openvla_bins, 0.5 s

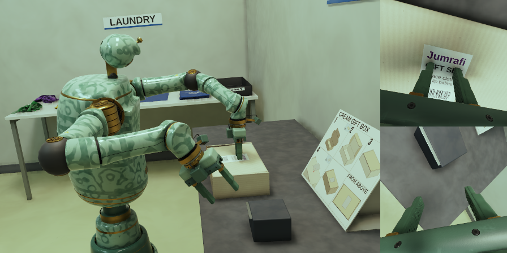R 89 180 1012, 63 74 23, 75 -52 -41, 71. L 198 114 1502, 7 96 27, 2 27 -96, 33. Base. Camera 638, -8 -96 -27

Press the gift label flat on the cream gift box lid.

128 128 128 128 128 128 165 114 131 129 128 128 128 77 128 128 128
